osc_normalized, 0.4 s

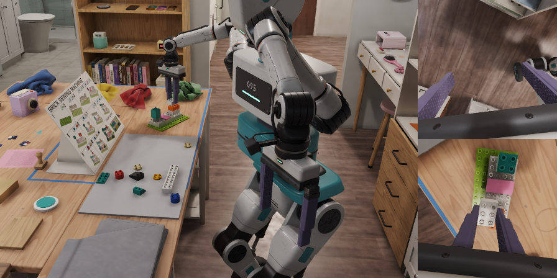R 133 -685 110, 0 1 -100, 40 -92 -1, 30. L 354 471 287, 0 0 -100, 0 -100 0, 128. Base. Camera 838 1064 861, -41 -79 -45, -89 45 1

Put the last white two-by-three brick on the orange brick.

[-0.097, -0.178, -0.091, -0.007, -0.001, 0.021, 1.00, 0.000, 0.000, 0.000, 0.000, 0.000, 0.000, -1.00, 0.000, 0.000, 0.000]
